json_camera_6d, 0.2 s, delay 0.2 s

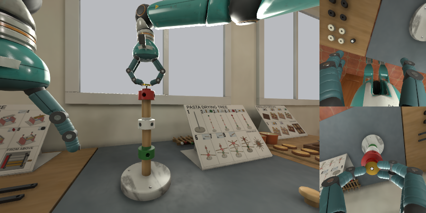R -48 -74 372, 0 100 0, -100 0 -3, 22, tips 0 -23 131, 12 17 131, -12 17 130. L -212 63 144, 0 100 0, 86 0 51, 126, tips 0 75 145, 12 -74 147, -12 -74 147. Base. Head -31 0. Camera 255, 0 -100 0
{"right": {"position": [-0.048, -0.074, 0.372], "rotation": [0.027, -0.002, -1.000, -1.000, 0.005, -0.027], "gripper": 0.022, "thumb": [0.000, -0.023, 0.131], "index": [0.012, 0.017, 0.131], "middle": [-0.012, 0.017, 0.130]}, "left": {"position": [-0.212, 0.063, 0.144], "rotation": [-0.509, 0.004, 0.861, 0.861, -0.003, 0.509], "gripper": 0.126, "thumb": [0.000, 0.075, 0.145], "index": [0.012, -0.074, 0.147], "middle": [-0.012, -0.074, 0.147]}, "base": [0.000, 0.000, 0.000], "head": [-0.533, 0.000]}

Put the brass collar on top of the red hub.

{"right": {"position": [-0.048, -0.064, 0.372], "rotation": [0.027, -0.003, -1.000, -1.000, 0.005, -0.027], "gripper": 0.008, "thumb": [0.000, -0.016, 0.128], "index": [0.012, 0.013, 0.129], "middle": [-0.012, 0.013, 0.128]}, "left": {"position": [-0.212, 0.063, 0.144], "rotation": [-0.509, 0.005, 0.860, 0.860, -0.003, 0.509], "gripper": 0.126, "thumb": [0.000, 0.075, 0.145], "index": [0.012, -0.074, 0.147], "middle": [-0.012, -0.074, 0.147]}, "base": [0.000, 0.000, 0.000], "head": [-0.533, 0.000]}
